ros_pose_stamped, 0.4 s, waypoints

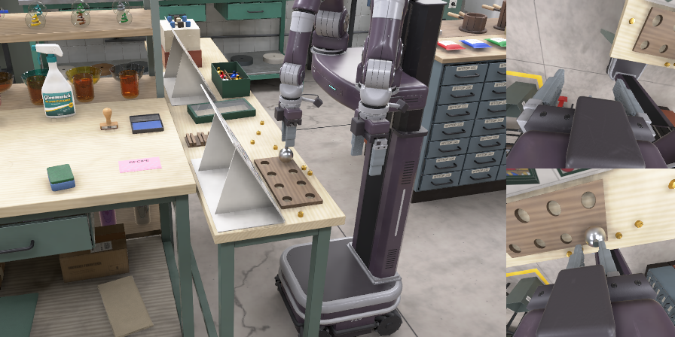R 299 95 93, 0 -1 -100, 0 -100 1, 30. L 239 499 226, 0 0 -100, 0 -100 0, 94. Base. Camera 827 1525 841, -24 -84 -49, -96 26 2
right_pose: {position: {x: 0.2988, y: 0.0953, z: 0.0927}, orientation: {x: 1.000, y: -0.002, z: 0.000, w: 0.004}}
right_gripper: {position: 0.0302}
left_pose: {position: {x: 0.2388, y: 0.4988, z: 0.2257}, orientation: {x: 1.000, y: 0.000, z: -0.001, w: 0.001}}
left_gripper: {position: 0.0940}
base: {forward: 0.0000, left: 0.0000, turn_left: 0.000}

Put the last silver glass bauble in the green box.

right_pose: {position: {x: 0.2990, y: 0.0853, z: 0.0801}, orientation: {x: 1.000, y: 0.003, z: -0.001, w: 0.003}}
left_pose: {position: {x: 0.2388, y: 0.4990, z: 0.2256}, orientation: {x: 1.000, y: 0.000, z: -0.001, w: 0.001}}
